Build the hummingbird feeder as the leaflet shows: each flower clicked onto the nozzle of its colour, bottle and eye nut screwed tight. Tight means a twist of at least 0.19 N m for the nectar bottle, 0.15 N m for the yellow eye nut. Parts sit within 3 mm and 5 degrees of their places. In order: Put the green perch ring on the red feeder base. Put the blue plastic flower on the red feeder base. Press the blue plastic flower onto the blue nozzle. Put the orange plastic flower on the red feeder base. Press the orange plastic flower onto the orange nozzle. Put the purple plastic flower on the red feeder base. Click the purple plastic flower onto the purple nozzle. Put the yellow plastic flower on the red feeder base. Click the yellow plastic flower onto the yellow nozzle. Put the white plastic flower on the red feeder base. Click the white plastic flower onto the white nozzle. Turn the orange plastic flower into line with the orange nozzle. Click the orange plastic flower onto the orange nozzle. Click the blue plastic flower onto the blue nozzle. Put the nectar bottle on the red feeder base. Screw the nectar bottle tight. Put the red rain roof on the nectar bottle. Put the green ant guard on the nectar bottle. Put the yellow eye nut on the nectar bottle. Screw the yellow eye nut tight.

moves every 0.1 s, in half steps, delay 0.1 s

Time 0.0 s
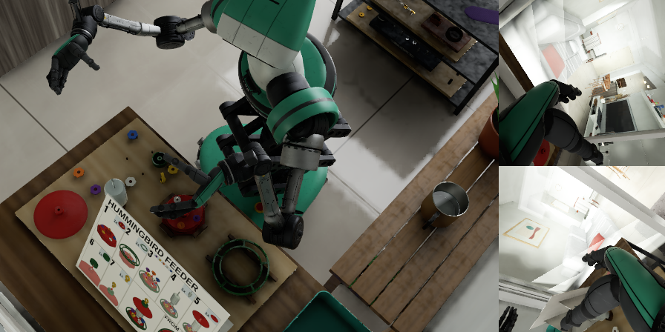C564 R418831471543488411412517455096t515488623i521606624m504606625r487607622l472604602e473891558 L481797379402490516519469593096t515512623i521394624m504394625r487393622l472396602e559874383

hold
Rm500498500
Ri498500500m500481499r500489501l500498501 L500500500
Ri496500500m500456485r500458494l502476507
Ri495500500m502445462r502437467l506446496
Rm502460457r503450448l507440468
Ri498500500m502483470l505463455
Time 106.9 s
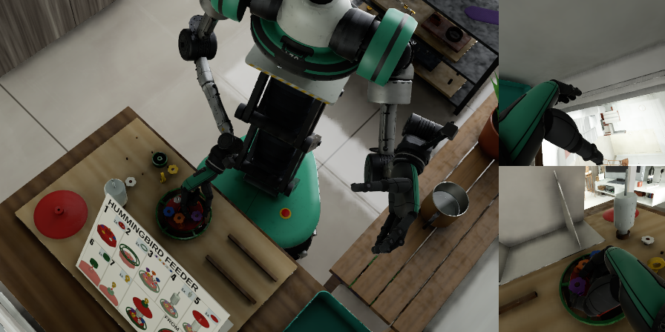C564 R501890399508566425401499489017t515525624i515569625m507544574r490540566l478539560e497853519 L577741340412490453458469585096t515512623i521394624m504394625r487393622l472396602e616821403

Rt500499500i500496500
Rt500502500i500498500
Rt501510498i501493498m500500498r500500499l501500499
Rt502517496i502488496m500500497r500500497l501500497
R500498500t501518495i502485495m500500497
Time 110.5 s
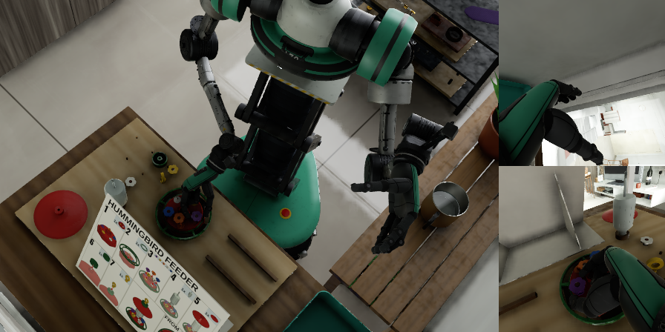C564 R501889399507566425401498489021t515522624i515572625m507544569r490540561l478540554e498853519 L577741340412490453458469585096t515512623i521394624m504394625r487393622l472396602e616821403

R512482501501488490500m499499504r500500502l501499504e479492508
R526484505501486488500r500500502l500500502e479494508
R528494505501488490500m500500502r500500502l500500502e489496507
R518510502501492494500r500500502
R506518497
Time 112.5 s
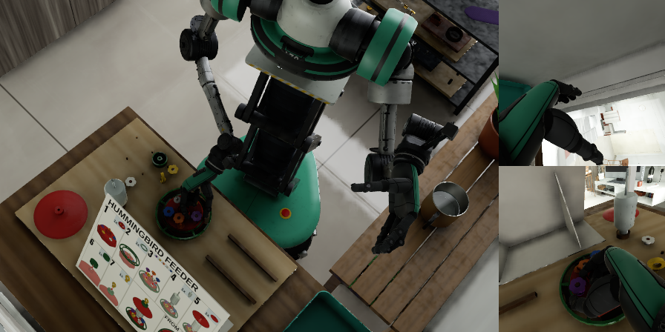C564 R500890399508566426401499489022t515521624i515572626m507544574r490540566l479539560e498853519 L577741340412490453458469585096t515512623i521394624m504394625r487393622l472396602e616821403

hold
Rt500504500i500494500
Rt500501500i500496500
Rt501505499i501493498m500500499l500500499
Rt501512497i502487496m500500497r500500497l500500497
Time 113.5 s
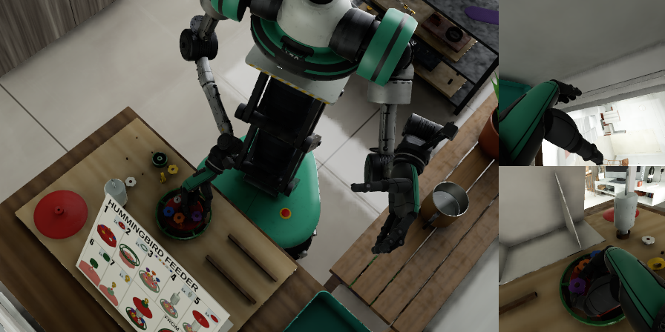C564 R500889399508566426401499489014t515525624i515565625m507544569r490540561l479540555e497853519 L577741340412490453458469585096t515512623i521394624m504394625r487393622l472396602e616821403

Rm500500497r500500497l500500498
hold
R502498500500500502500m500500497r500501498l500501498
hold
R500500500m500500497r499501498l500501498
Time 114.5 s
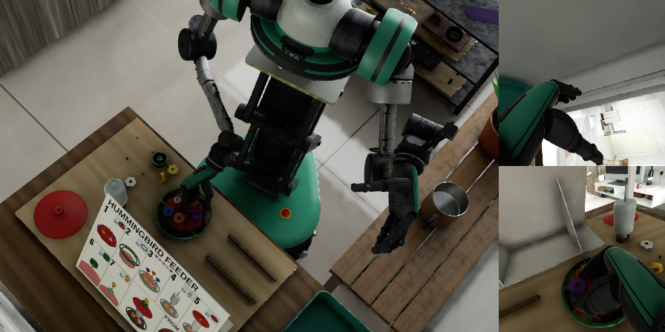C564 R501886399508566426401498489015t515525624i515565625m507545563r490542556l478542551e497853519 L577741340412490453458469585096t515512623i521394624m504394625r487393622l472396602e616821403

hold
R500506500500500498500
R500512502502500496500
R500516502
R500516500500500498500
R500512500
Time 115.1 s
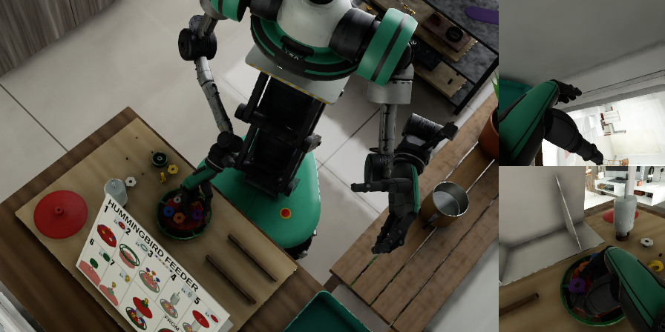C564 R500888399509567426401500489015t515525624i515565625m507545563r490543556l478542551e497853519 L577741340412490453458469585096t515512623i521394624m504394625r487393622l472396602e616821403

hold
hold
hold
Rt500509498i501492498
R500498500t500499500i500499500
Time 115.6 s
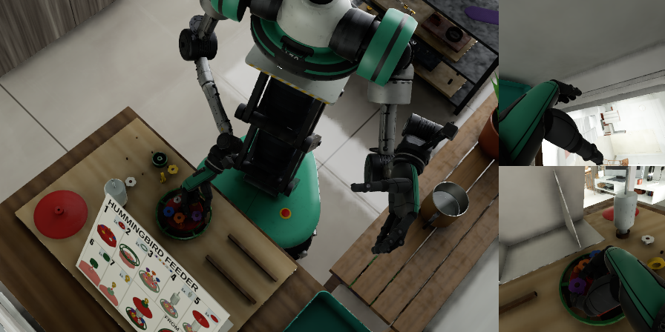C564 R500890399509567426401501489015t515525624i515565625m507545563r490543556l478542551e497853519 L577741340412490453458469585096t515512623i521394624m504394625r487393622l472396602e616821403

Ri500501500
Rt500498500i500501500
Rt500498500i500502500
Rt500498500i500502500
Rt500498500i500502500
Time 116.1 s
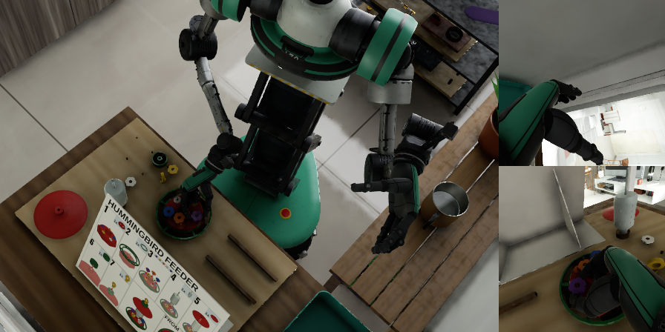C564 R500889399509567426401501489020t515522624i515569625m507545563r490543556l478542551e497853519 L577741340412490453458469585096t515512623i521394624m504394625r487393622l472396602e616821403

Rt500499500i500503500m500499505r500498503l500499501
Rm500498507r500498506l501498505
Rm499499508r500499504l500498504
R500498500i500501500m499500506r500501505l501499506
R500496500m500500502r500500505
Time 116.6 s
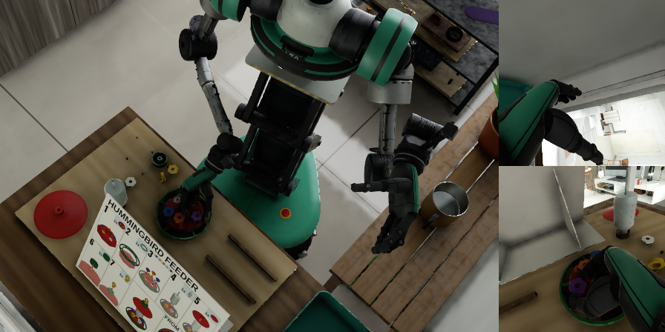C564 R500889399509567426401501489021t515521624i515572625m506543571r490541561l478540556e497853519 L577741340412490453458469585096t515512623i521394624m504394625r487393622l472396602e616821403

R502490500500498498500m500500502r500499504l501499503
R504484500500494496500m500500502r500500502l500500502
R512482503501492492500r500500501l500500501
R528484505499490490500r500500501
R530496505499490492500e493498507
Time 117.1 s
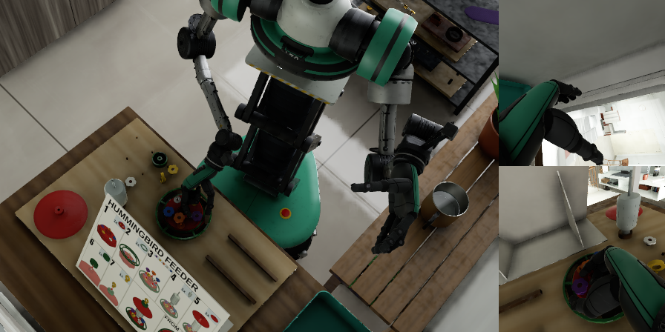C564 R504886399516566427402506483022t515521624i515573625m506543573r490541566l479539559e496852520 L577741340412490453458469585096t515512623i521394624m504394625r487393622l472396602e616821403

R518508502e496498502
R504518496e500500496
R503524494
R505528494
hold
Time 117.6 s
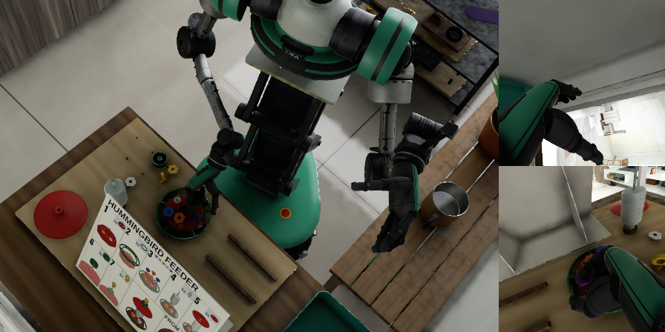C564 R506887399518565426402506481021t515521624i516571625m506543574r490541566l479539559e496852520 L577741341412490453458469586096t515512623i521394624m504394625r487393622l472396602e616821403

R504514500
R502494504i497502500
R491488505504504500500i497502500
R474494499501510506500
R470506497499512510500
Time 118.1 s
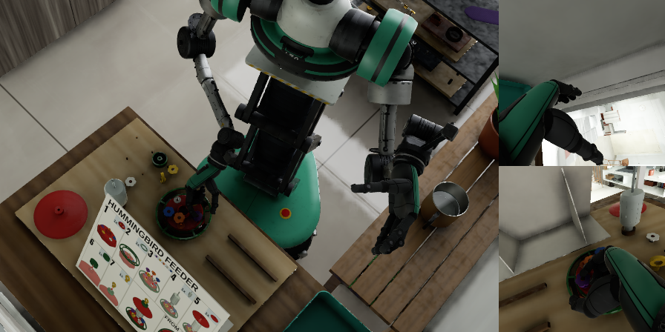C564 R504886399514566426401504484022t515521624i514573625m506543574r490541566l479539559e496853520 L577741340412490453458469585096t515512623i521394624m504394625r487393622l472396602e616821403

R480520498499510510500i500499500
R492522499499508506500i501499500
hold
R500504500
hold
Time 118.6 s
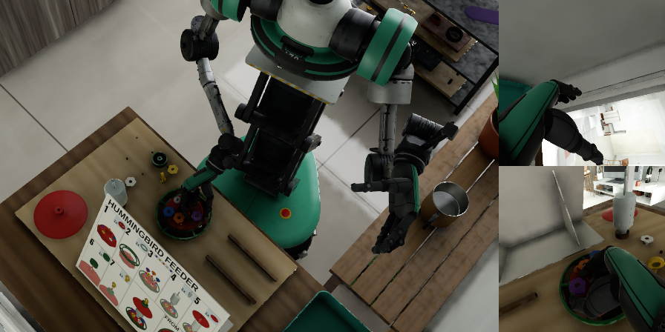C564 R501890399507566425401499490022t515521624i515572625m506543574r490541566l479539559e498853519 L577741340412490453458469585096t515512623i521394624m504394625r487393622l472396602e616821403

hold
Rt500502500i499498500
Rt500504500i499496500
Ri500496500
Rt500504500i500495500
Rt500504500i500495500
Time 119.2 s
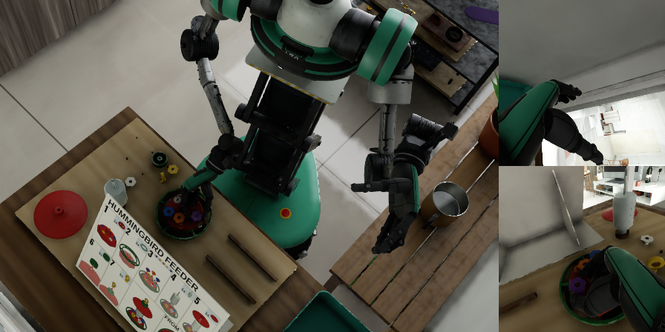C564 R501890399507566426401499490016t515525624i515568625m506543574r490541566l479539559e498853519 L577741340412490453458469585096t515512623i521394624m504394625r487393622l472396602e616821403

Rt500499500i500498500
Rt501505499i501495499r500500499
Rt501512497i502488497m500500497r500500497l500500498
R500498500t501518495i502484495
R500494500500500502500t501516496m500500497r500500497l501500497
R500492500t501517496i502484495m500500497r500500497
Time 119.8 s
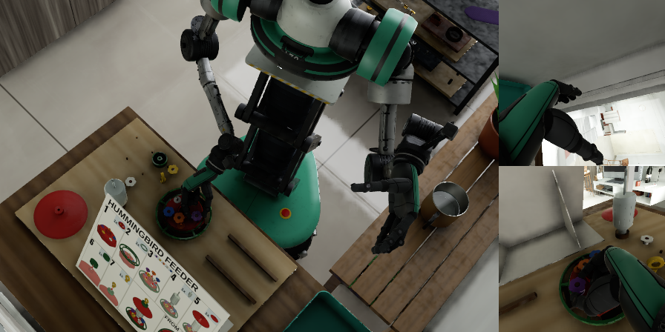C564 R501889399507566426401499490014t515526624i515566625m506543571r490540563l479539557e498853519 L577741340412490453458469585096t515512623i521394624m504394625r487393622l472396602e616821403

R500494500t502517496m500500497l501501498
R500496500m500500497r500500497l500500498
Rm500500497l500500498
Rm500500497r500500497l500500498
R500498500
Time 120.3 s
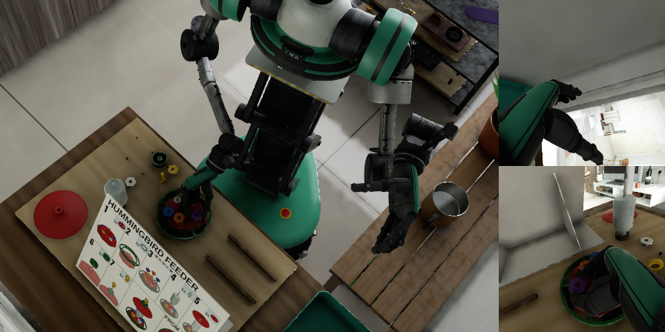C564 R501888399507566425401499490014t515526624i515566625m506543566r491540559l479540554e498853519 L577741340412490453458469585096t515512623i521394624m504394625r487393622l472396602e616821403

R500488502m500501498r499501498l500501498e492498499
R500480502e492498499
R500484500e496498500
Rm500501499r500501499l500501499e500500498
hold
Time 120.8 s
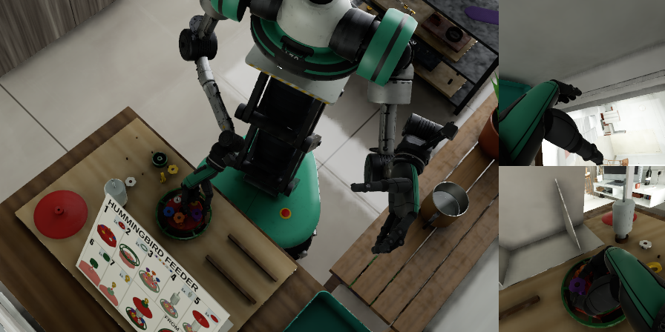C564 R500885399507566425401499490014t515526624i515566625m506544564r490541557l478541552e497853519 L577741340412490453458469585096t515512623i521394624m504394625r487393622l472396602e616820403

hold
R502506500502502500500r500502499
R502512500506502501500
R502516500
R500518500
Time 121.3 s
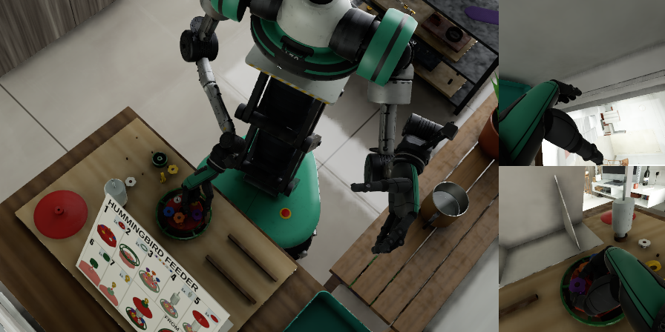C564 R501888399506568427400499491014t515526624i515566625m506545563r490543556l478542551e498853518 L577741340412490453458469585096t515512623i521394624m504394625r487393622l472396602e616821403

R500512500
hold
hold
Rt501513497i502488497
Rt500504499i500496499
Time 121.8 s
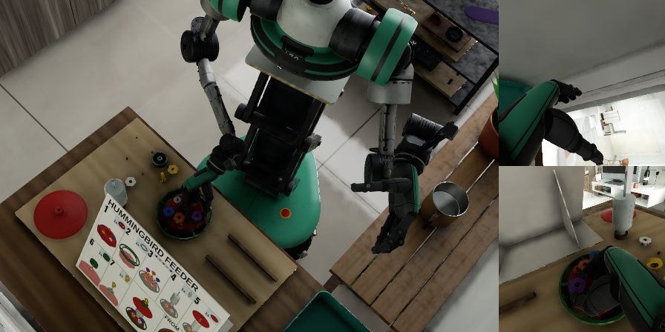C564 R501889399506568427400499491015t515526624i515566625m506545563r490543556l478542551e498853518 L577741340412490453458469585096t515512623i521394624m504394625r487393622l472396602e616821403

Rt500499500i500501500
Rt500499500i500501500
Rt500498500i500501500
Rt500498500i500502500
Rt500497500i500503500
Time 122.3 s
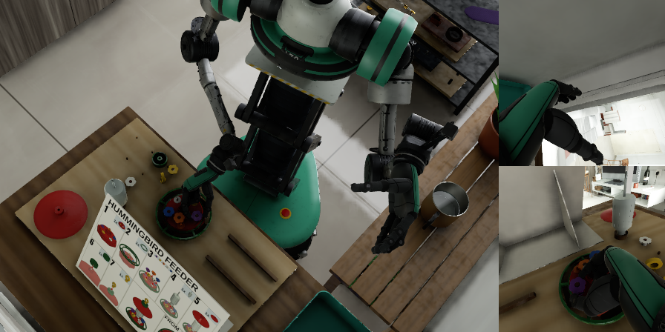C564 R501889399506568427400499491018t515524624i515569625m506545563r490543556l478542551e498853518 L577741340412490453458469585096t515512623i521394624m504394625r487393622l472396602e616821403

Rm500500501r500499501l500500501
Rm500499505r500498504l500499504
Ri500501500m500500506r500499503l500499503
Rm500500506r500498506l501498505
R500498500m500500505r500500504l500500503
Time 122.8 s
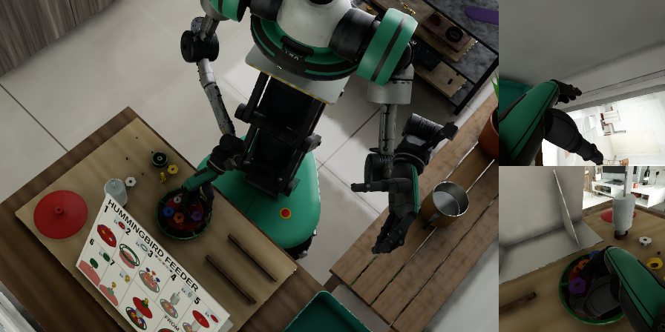C564 R501889399506568427400499491022t515521624i515572625m506545569r490541560l478540555e498853518 L577741340412490453458469585096t515512623i521394624m504394625r487393622l472396602e616821403

R500494500500498498500m500499504r500500504l500500503
R502486500498496496500m500499503r500500502l500500502
R506480503499492492500r500500502
R520484506497488490500m500500501
R530490505497486488500r500499501l501500501
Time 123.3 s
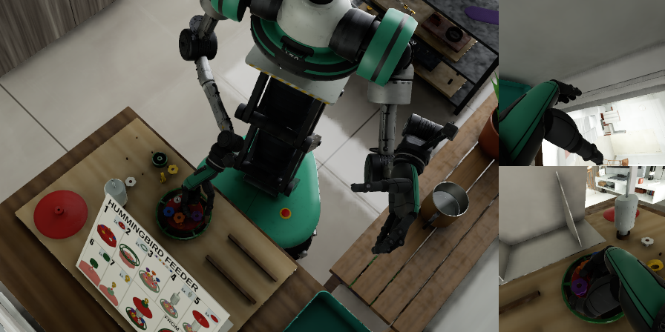C564 R503886399513567427401504485022t515521624i515572625m506543573r490541565l478540558e497853520 L577741340412490453458469585096t515512623i521394624m504394625r487393622l472396602e616821403

R524502502r500499501
R510512499r500499501l501499501e496498500
R502522496
R501528494
R505526494
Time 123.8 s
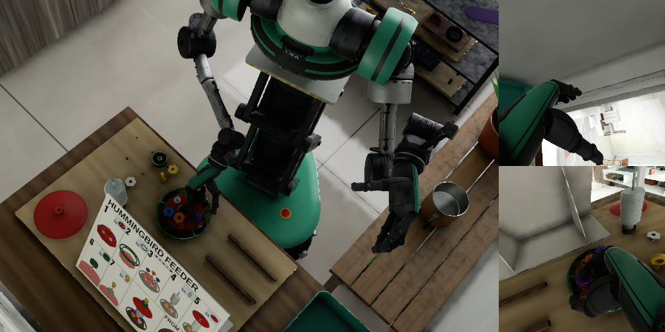C564 R506887399517565426402506482021t515521624i516571625m506543574r490540566l479539560e496852520 L577741341412490453458469585096t515512623i521394624m504394625r487393622l472396602e616820403

R506520497i498502501
R504504500
R500488504i497503501
R482490502502506502500i497502500
R468498499499512508500
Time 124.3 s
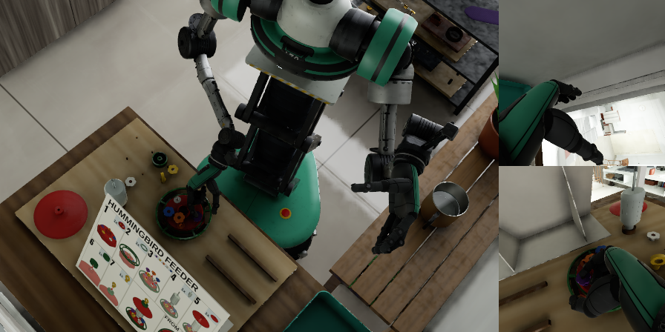C564 R506886399517566427402506482022t515521624i515573626m506544574r490540566l479539560e496853520 L577741340412490453458469585096t515512623i521394624m504394625r487393622l472396602e616821403

R474514497497512510500i500499500
R486522497497510510500i501499500
R496518500499506506500
hold
hold
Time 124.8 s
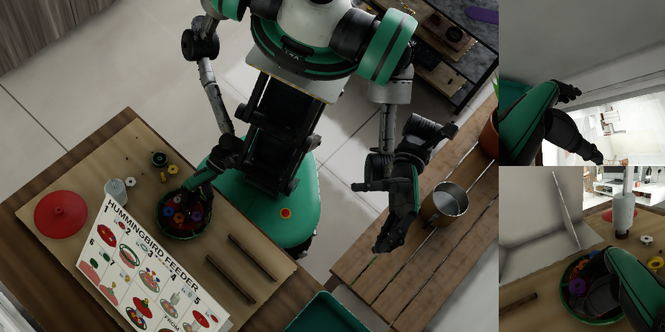C564 R501890399506566425400499490022t515521624i515573626m507544574r490540566l479539560e499853519 L577741340412490453458469585096t515512623i521394624m504394625r487393622l472396602e616820403

R500500500
Rt500502500i500496500
Rt500505500i500494500
Ri500494500
Rt500504500i500494500
Rt500502500i500496499
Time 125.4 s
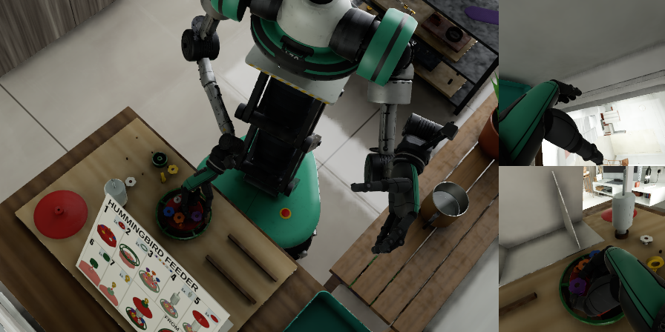C564 R501890399506566425400499491016t515524625i515567626m507544574r490540566l479539560e499853519 L577741340412490453458469585096t515512623i521394624m504394625r487393622l472396602e616821403

Rt501508498i501490497m500500499r500500498l500501498
Rt501515496i502485495m500500497r500500497l500500497
Rt502517495i503483495r500500497
Rt502518495i503483495m500500497r500500497l501500497
R500494500m500500497r500500497
R500492500t501517496m500500497r500500497l501501498
R500492500m500500497r500500497l500500498
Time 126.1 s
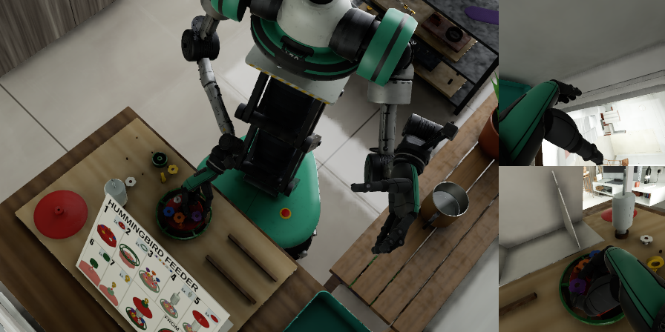C564 R501889399507566425400499491014t515526624i516566625m507544569r490540561l479539555e499853519 L577741340412490453458469585096t515512623i521394624m504394625r487393622l472396602e616821403

Re492498497
Rm500500497r500501497l500500498
hold
Rm500500497l500501499
Rt501513497i501486496
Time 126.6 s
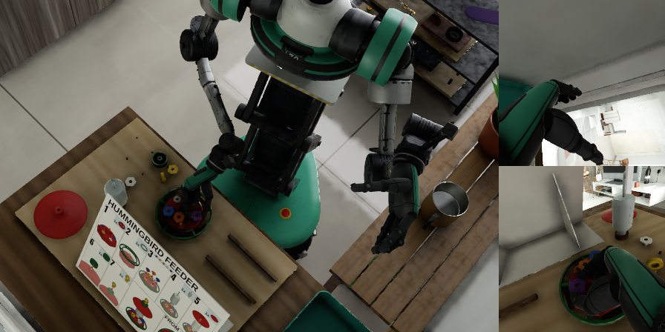C564 R500889399507566425400499491014t515526624i516566625m507544565r491541557l479540552e498853518 L577741340412490453458469585096t515512623i521394624m504394625r487393622l472396602e616821403

R500502500t500505499i500495499m500500501
R500504500t500499500i501500500r500500501l500499501
R500500504t500499500i501501500
R499492510t501498500i501501500
R496474524502500500500t500498500i500502500
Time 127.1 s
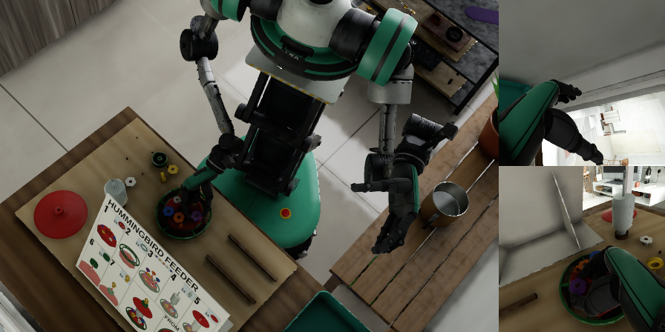C564 R500888400507566425400499490017t515524624i516568626m507544565r491541558l478539553e498853519 L577741340412490453458469585096t515512623i521394624m504394625r487393622l472396602e616821403

R490460541504500500500t500495500i500505500m500500501
R475470568508498501500i500506500m500500505r500499503l500500502
R459490588514496501500m500500506r500499506l501499503e450472575
R450500600518496502500i499502500m500500506l501500505e442460581
R448500601518496502500e442450581
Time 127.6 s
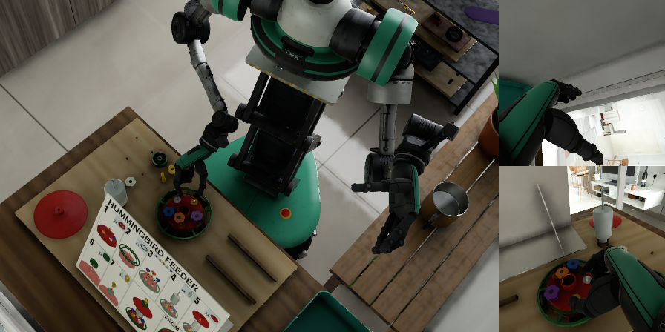C564 R494883416507571430401499489025t515519624i516574626m507544571r491539562l479539555e491850531 L577741340412490453458469585096t515512623i521394624m504394625r487393622l472396602e616821403

R448500601518498502500m499500502r499500502l500500503e442440579
R450502600518498500500e443430573
R460512580516498500500m500500501r500501502l500500501e456438556
R470526559512498501500r500501501e472454535
R483522532
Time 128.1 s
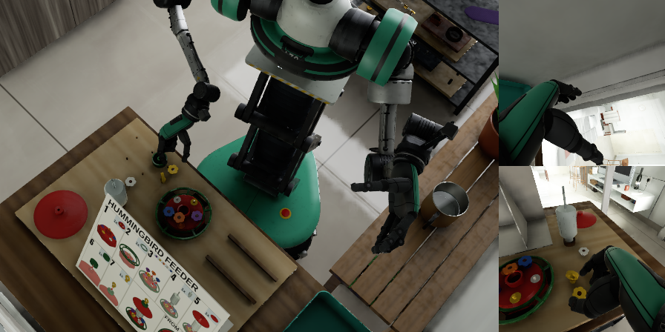C564 R482886441509581443401500486025t515519624i515575626m506543574r490540566l479539559e476832552 L577741340412490453458469585096t515512623i521394624m504394625r487393622l472396602e616820403

R493510511504500500500
R500502502
hold
R500504500
R501522492
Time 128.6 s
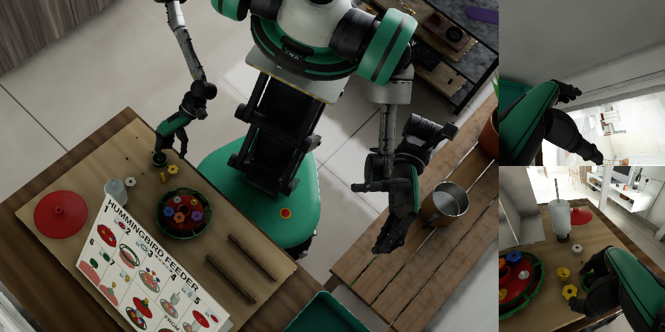C564 R481888443508582444401500486025t515519624i515575626m506543574r490540566l479539559e475831552 L577741340412490453458469585096t515512623i521394624m504394625r487393622l472396602e616821403

R502542482
R504548478
R504540480
R503524488
hold
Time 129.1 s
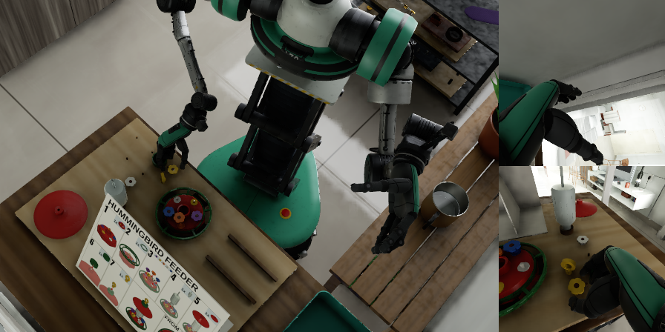C564 R482897438508583444401500486025t515519624i515575626m506543574r490540566l479539559e480838548 L577741340412490453458469585096t515512623i521394624m504394625r487393622l472396602e616821403

hold
hold
Rt500505500i500494500
R500500500
Rt500505500i500494500
Rt500504500i500494500
